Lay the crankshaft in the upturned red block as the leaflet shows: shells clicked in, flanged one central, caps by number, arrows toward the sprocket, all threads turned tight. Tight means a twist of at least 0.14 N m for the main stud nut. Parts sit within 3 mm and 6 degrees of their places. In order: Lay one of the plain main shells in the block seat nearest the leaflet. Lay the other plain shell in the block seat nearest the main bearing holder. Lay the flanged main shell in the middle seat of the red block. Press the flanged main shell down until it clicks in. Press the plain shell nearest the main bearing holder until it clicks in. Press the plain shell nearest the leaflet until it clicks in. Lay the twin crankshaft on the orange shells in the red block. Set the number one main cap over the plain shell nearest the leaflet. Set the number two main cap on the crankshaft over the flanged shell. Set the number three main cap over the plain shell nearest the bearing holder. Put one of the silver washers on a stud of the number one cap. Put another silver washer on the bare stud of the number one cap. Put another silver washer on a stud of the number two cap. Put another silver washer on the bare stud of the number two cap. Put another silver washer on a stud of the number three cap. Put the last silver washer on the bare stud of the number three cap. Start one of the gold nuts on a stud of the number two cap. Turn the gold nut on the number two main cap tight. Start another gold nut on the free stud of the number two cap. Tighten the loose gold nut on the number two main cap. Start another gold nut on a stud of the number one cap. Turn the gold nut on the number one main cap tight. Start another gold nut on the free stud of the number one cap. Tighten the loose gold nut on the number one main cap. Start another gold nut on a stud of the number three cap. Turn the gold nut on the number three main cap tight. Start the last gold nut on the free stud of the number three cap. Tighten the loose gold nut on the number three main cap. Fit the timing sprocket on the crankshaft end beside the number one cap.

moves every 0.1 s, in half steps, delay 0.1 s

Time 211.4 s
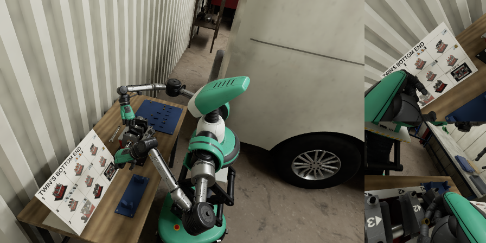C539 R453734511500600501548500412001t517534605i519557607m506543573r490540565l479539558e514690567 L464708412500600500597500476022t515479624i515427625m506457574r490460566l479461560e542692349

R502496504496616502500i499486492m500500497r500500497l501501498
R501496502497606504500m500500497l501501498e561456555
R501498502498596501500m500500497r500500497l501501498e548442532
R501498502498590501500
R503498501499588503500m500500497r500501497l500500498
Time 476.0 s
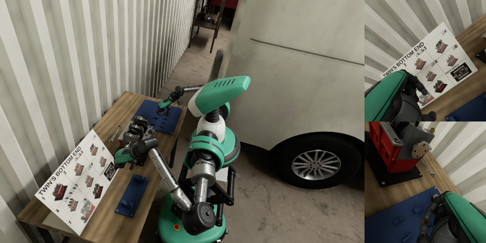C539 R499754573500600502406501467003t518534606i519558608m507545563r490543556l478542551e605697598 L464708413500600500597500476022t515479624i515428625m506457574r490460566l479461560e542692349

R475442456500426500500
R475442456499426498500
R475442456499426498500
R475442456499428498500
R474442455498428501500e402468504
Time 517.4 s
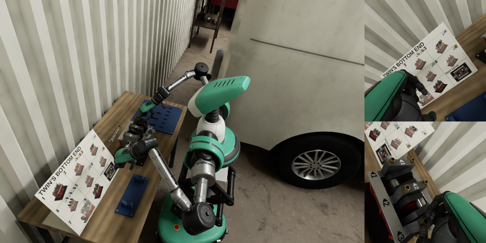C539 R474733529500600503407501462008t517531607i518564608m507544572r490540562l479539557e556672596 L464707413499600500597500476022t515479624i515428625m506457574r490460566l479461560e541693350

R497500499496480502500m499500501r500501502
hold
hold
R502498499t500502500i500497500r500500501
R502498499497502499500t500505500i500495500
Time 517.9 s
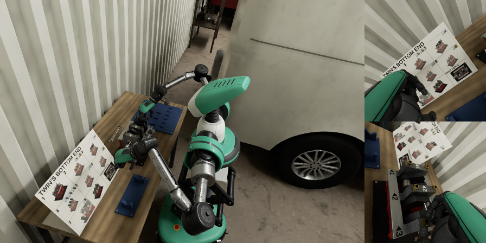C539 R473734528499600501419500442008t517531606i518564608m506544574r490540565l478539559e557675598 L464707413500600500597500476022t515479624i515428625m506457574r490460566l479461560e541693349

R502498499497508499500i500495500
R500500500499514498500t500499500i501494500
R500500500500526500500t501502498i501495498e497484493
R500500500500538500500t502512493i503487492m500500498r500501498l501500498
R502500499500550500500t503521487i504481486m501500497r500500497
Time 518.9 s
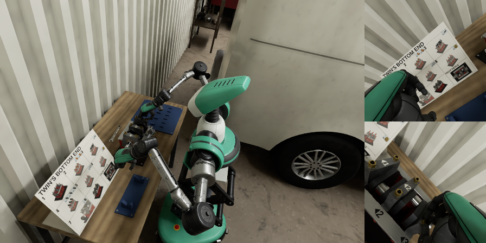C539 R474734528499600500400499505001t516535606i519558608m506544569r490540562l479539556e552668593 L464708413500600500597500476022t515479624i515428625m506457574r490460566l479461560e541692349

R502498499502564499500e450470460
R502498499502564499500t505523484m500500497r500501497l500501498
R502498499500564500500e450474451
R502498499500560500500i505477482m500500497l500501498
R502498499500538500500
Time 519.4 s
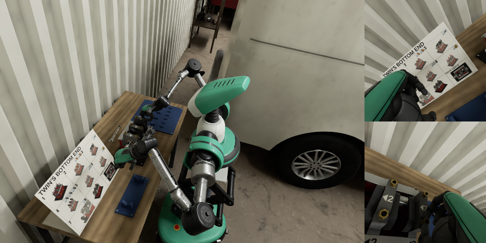C539 R474734528499600500421499561001t516535606i519558609m506544565r490541558l479540553e539660582 L464707413500600500597500476022t515479624i515428625m506457574r490460566l479461560e541693349

Rm500501498r500501499l500501499
hold
hold
R501498502501526497500t506523484m500501500r499501499
R501498502501548497500
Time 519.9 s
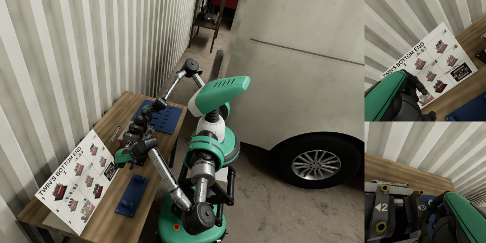C539 R474734528498600500432499573001t516535606i519558609m506545563r490541557l478541551e535659579 L464708413500600500597500476022t515479624i515428625m506457574r490460566l479461560e541692350

R501498502501536497500e478492473
hold
R501498502500502500500
hold
R501498502500504500500
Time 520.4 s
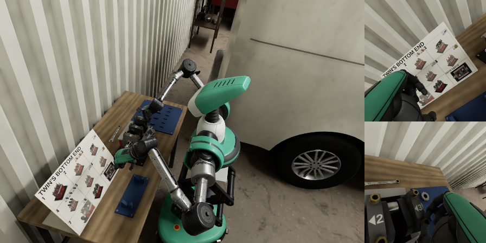C539 R475734528500600501451500587002t516535606i519558608m506545563r490542556l478542551e531658574 L464708412500600500597500476022t515479624i515428625m506457574r490460566l479461560e542692349

R501500502500526500500
R502500499500544500500
R500498500500532500500
R500498500500512500500
hold
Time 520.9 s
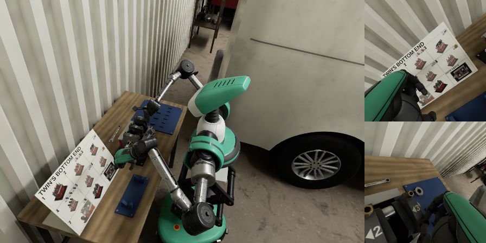C539 R475734528500600501470499596002t516535607i519558608m506545563r490542556l478542551e527659570 L464708413500600500597500476022t515479624i515428625m506457574r490460566l479461560e542692349

hold
Rt504519489i503482488r500501500
Rt501507497i501493497
Rt500499500i500501500r500499500
Rr500499500
Rt500498500i500503500
Rt500497500i500503500
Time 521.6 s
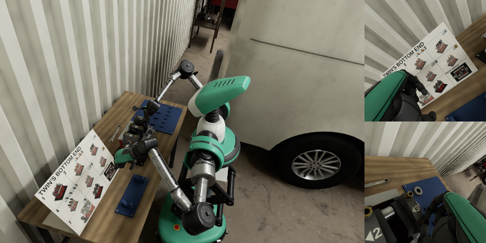C539 R475734528500600501471499596004t517533607i519559609m506545563r490542556l478542551e527659570 L464708413500600500597500476022t515479624i515428625m506457574r490460566l479461560e542692349

Rt500496500i499504500
hold
R500498500t500499499i499502499m500499505r500500503l500499501
Rt501501499m500498507r500499504l501498505
Rm500498507r500499508l500499504
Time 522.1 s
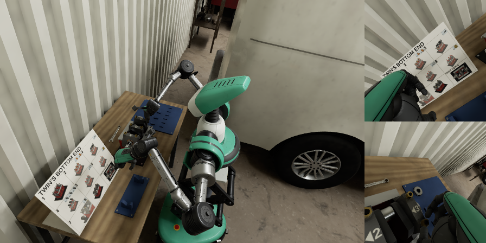C539 R475733528500600501471499596010t517529606i518564608m506545565r490541558l478541552e527659570 L464708413500600500597500476022t515479624i515428625m506457574r490460566l479461560e542692349

Rt501501500m500500506r500499506l500499503
R501500502500498500500m500500505l500500502
R501498502498486501500m500500502r500500502
R500498500498468501500m500500502l501500502
R499496503498434501500r500500501e542500542
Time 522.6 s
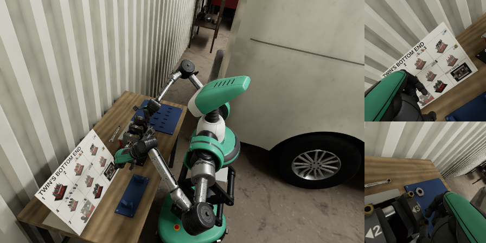C539 R475733528500600500467500594008t517530606i518564608m506543573r490540565l478540557e528659571 L464708413500600500597500476022t515479624i515428625m506457574r490460566l479461560e542692349

R499494503500402500500r500500501l500500502
R501494502500386500500l500500502e582524581
R500498500500382500500
R498504501498386501500e585550573
R498510501498394501500
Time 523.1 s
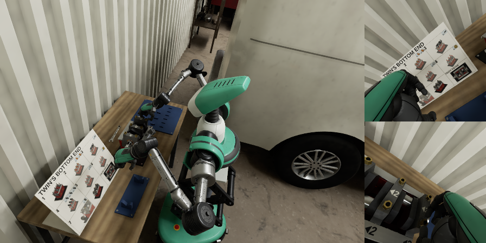C539 R474733528500600501403500525008t518531606i518564608m506543574r490540566l478539559e545664588 L464707413499600500597500476022t515479624i515428625m506457574r490460566l479461560e541693350

R497508499499428503500
R498504501499472503500
hold
hold
R502500499t500501500i500498500
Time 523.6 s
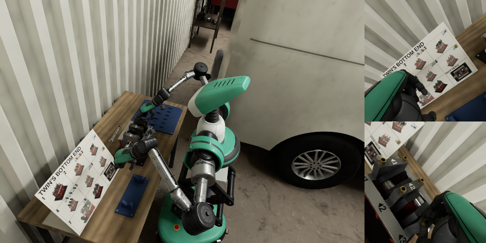C539 R473734529499600501401499484008t518531606i518564608m506543574r490540566l478539560e554671596 L464708413500600500597500476022t515479624i515428625m506457574r490460566l479461560e541693350

R502500499497504499500t500505500i501495500
R502498499497508499500
R500498500500512500500i501495500
R500498500501516502500t500501498i500496498
R500500500500522500500t501511493i502488492m500500497r500500497l501500498e489486490
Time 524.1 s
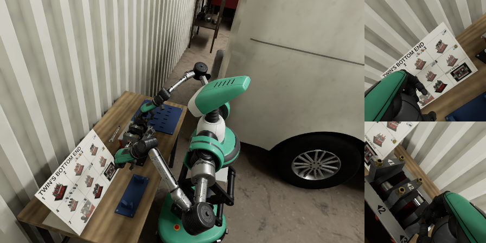C539 R474734528499600500400499491003t517533607i518560609m506543574r490540566l478539560e554671595 L464707413500600500597500476022t515479624i515428625m506457574r490460566l479461560e541693350

R500500500500538500500t503520487i504481486
R502498499500550500500t503522486i505479485m500500497r500500497l501500497
R502498499500536500500t504523486i505478485m500500497r500500497
Rm500500497r500500497l500500498
Rt505522486i505480486m500500497r500500497l500500498
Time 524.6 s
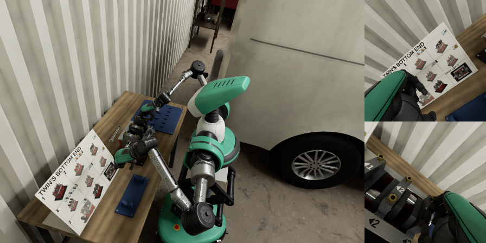C539 R474734528499600500402499522001t516535606i519558608m507544570r490540562l479540556e548667591 L464707413500600500597500476022t515479624i515428625m506457574r490460566l479461560e541693350

Rt504518489i503483489m500500497r500500497l500500498
R500500500502502499500t505521486i505480486m500500497l501501498
R500500500502520499500t505523484i505478484m500500497r500501497l500501498
R500500500502538499500t504520487i503481487m500500497l500501498e469476472
R501500502502552499500t505519488i504482488r500501498l500501498
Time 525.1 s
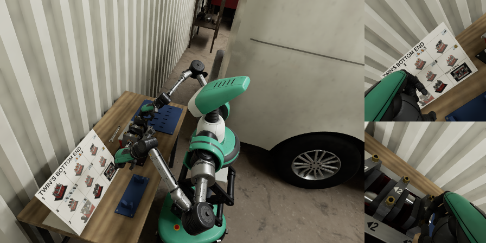C539 R474734528499600500405499531001t516535606i519558608m507544565r490540558l479541553e546666590 L464707413500600500597500476022t515479624i515428625m506457574r490460566l479461560e541693350

R501498502502556499500t506521486i504480486m500501498r500501498l500501498
R501500502499538498500t506523484i504478484
Rm500501499r500501499
R501498502500502500500t507523484r499502500
hold
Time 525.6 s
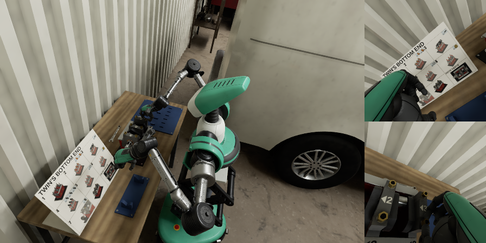C539 R474734528500600500419500559001t515535606i519558608m507545563r490542556l478542551e539662583 L464708412500600500597500476022t515479624i515428625m506457574r490460566l479461560e541693350

Rt505518489i503483489r500501500
R501500502t502507497i501494497r500499500
R501500502499502498500t500499500i500501500r501499500
Rt500498500
R500500500500500500500t500498500i500502500
Rt500497500i500503500
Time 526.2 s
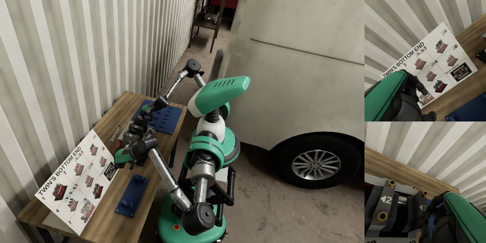C539 R474734528500600501420500560003t515533607i519559608m507545563r491542556l478542551e539662583 L464707413500600500597500476022t515479624i515428625m506457574r490460566l479461560e541693350

R500498500t500496501i500504500
Rt500497500
Rt501500500i499502500m500499505r500499504l500499501
Rt502501499m500498507r499499504l500498505
Rm500498508r500497504l500498504
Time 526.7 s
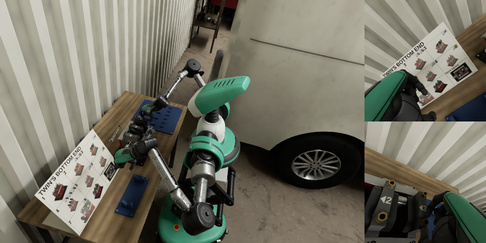C539 R474734528500600501420499559009t515529607i519563608m507544564r491542557l478541551e539662583 L464707413500600500597500476022t515479624i515428625m506457574r490460566l479461560e541693350

Rt502500500m500500506r499499505l500500505
Rm500501504l501499504
R500496500m500501503r500501503l501499504
R501480502r500500502e508488498
R503462505r500500502
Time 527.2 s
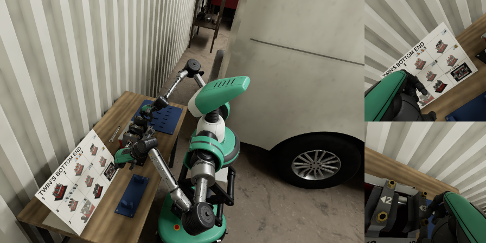C539 R474733528500600501419499559008t517530607i518563608m507544573r490540564l479539558e539661583 L464708413500600500597500476022t515479624i515428625m506457574r490460566l479461560e541693350

R505450520
R511450537
R512456543
R510470540
R505484524
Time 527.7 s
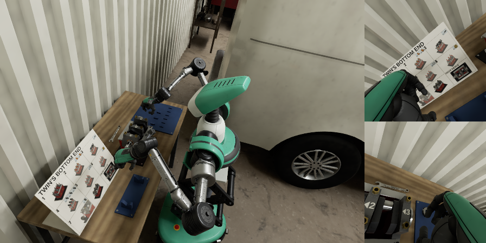C539 R476722535500600501420499559008t517530607i518563608m507544574r490540566l479539559e548660588 L464708413500600500597500476022t515479624i515428625m506457574r490460566l479461560e542692349

hold
hold
hold
hold
hold
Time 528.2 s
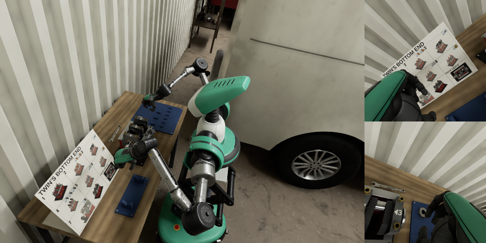C539 R477720538500600501419499559008t517530607i518563608m507544574r490540566l479539559e551661590 L464708413500600500597500476022t515479624i515428625m506457574r490460566l479461560e542692349

Rt500500501i499501502
R500500500t501493509i498509511
Rt501478517i497525517
Rt499465515i498534513
Rt500466507i500528504
Rt498479500i501517498
Rt498490498
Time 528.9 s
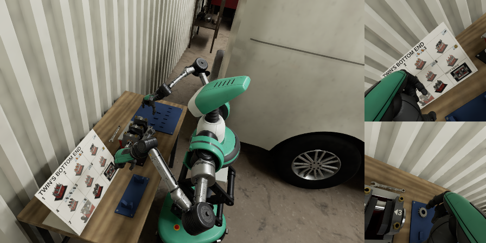C539 R477720538500600501420500559058t517497625i515598625m507544574r490540566l479539559e550661590 L464707413500600500597500476022t515479624i515428625m506457574r490460566l479461560e541692350

Ri500504499
hold
hold
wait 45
R499478503500498500500t500511502i500488502
R497462508502492499500t500517502i500483502e515490499
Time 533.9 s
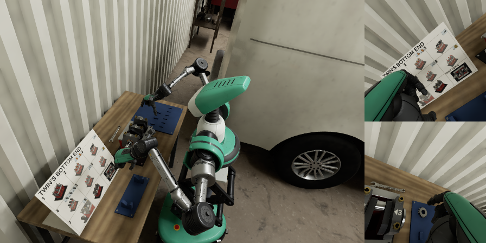C539 R477720538500600501420499559072t515488623i515606623m507544574r490540566l479539559e551661590 L464707413500600500597500476022t515479624i515428625m506457574r490460566l479461560e541692350

R489480523507474497500t500517501i500483501e522504509
R480508543514454493500t500509500i500498500e526526523
R474534557519442493500t500512500i500488500m500500499r500500499e531544534
R471550560521434497500t500503500i500497500m499500500r500500501e537552536
R474560557521430503500t500512500i500489500m500500499r500500499
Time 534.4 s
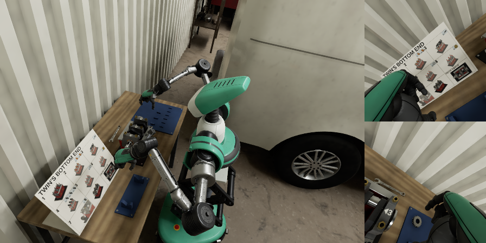C539 R473717545503600509407499538046t515506624i515590625m507544574r490540566l479539559e557665594 L464707412499600500597500476022t515479624i515428625m506457574r490460566l479461560e541693349

R478564552523430507500t500498500i500502500m500500501r500500501e545570534
R482568551523430511500e549574530
R482570551521430512500e546572523
R482572551521432512500i500502500e540556514
R482570551521432512500e530540508
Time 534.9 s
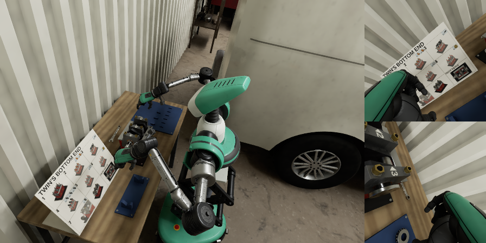C539 R465736562484594529406494467039t515509624i515584626m506544574r490540566l479539559e568683602 L464708413500600500597500476022t515479624i515428625m506457574r490460566l479461560e541693350

R483564548519438511500e519532502
R485558543516444510500
R486558540516448510500
R487568537515454508500
R490570529512466507500
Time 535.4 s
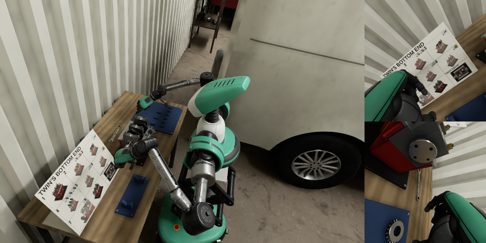C539 R460753575459587529439498421040t515509624i515585626m506544575r490540566l479539559e571690603 L464707413499600500597500476022t515479624i515428625m506457574r490460566l479461560e541693349

R494558516506482504500
R498538505503492501500
R502516499
R502504499
hold
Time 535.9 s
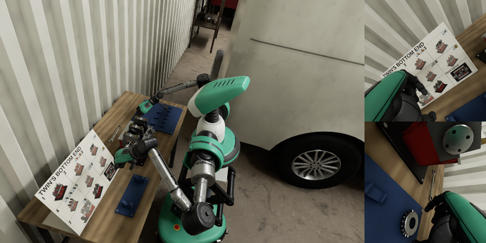C539 R458766579452584526453501412040t515509624i515585626m506544575r490540566l479539559e567694602 L464708413500600500597500476022t515479624i515428625m506457574r490460566l479461560e541693350

hold
hold
hold
R499498498
hold
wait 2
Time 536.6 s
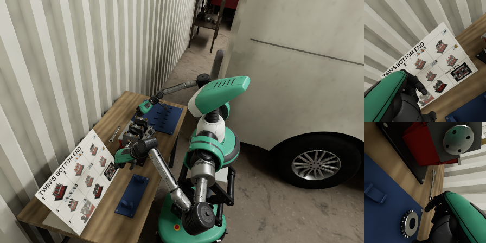C539 R458766579452584526453501412040t515509624i515585626m506544575r490540566l479539559e567694602 L464707413500600500597500476022t515479624i515428625m506457574r490460566l479461560e541693350

R500516500501500502500
R503534501
R503538501
R500530500
R500516500
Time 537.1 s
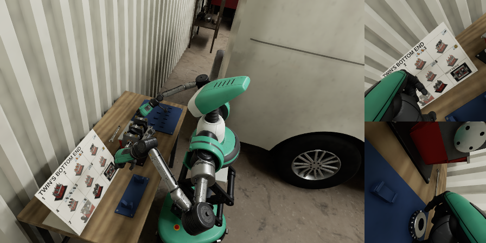C539 R458773579452583526453501412040t515509624i515585626m506544575r490540566l479539559e566695602 L464707413500600500597500476022t515479624i515428625m506457574r490460566l479461560e541693350

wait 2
R500500500t500503500i500498500
Rt500505500i500496500
Ri500496500
Rt500504500i500495500
Rt500499500i500495500
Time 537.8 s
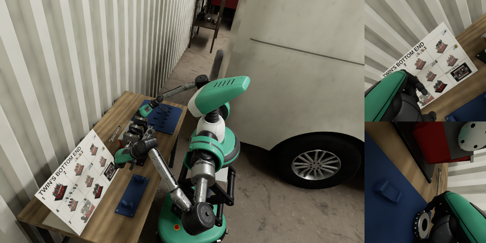C539 R458774579452583526453501412036t515512624i515582626m506544575r490540566l479539559e565696602 L464707413500600500597500476022t515479624i515428625m506457574r490460566l479461560e541693350

Ri500495500
Rt500507499i500493499m500500499r500500499
Rt501517498i501487498m500500497r500500497l500501498
R500496500t501524496i502481496l501500497
R502480499m500500497r500500497l501500497
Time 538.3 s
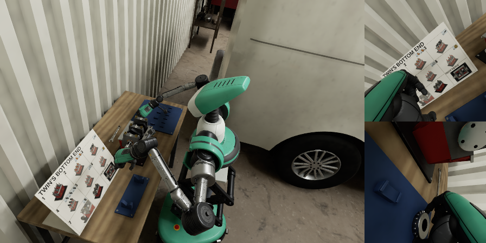C539 R458774579452583526453501412033t515513624i515578625m506544573r490540565l479539559e565696602 L464708413500600500597500476022t515479624i515428625m506457574r490460566l479461560e541693350

R502460499t501524496i502478496m500500497r500500497l501501497e514484502
R505434497m500500497r500500497l501500498e521480503
R515414489500496500500m500500497r500500497l500500498e537482504
R535404475500488500500m500500497r500500497l500500498e551490505
R550396465500482500500
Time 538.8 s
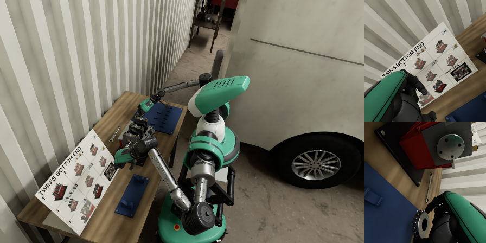C539 R460761578451583526454501411032t515514624i515578625m506544569r490540561l479539555e570693603 L464708413500600500597500476022t515479624i515428625m506457574r490460566l479461560e541693350

R564400459500480500500m500500497r500501497l500501498
R569402454498478501500
R569404450499476498500m500500497
R565404445499476498500
R552410433499480498500m500501498r499501499l500501499
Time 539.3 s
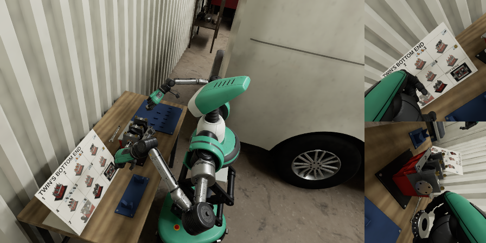C539 R478732565446583515474501403032t516514624i515578625m506544564r490541557l479540552e587694602 L464707413500600500597500476022t515479624i515428625m506457574r490460566l479461560e541693349

R540418421499482498500
R523434412499488498500
R506450413499492498500r500502499
R495468429
R491482449
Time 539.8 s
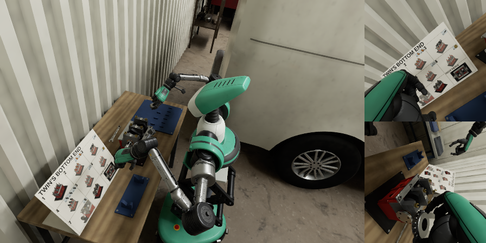C539 R485714543445583509485501401032t515514624i515578625m506545563r490542556l478541551e584691603 L464707413500600500597500476022t515479624i515428625m506457574r490460566l479461560e541693349

R496492473
R500496491
hold
hold
hold
B500506500
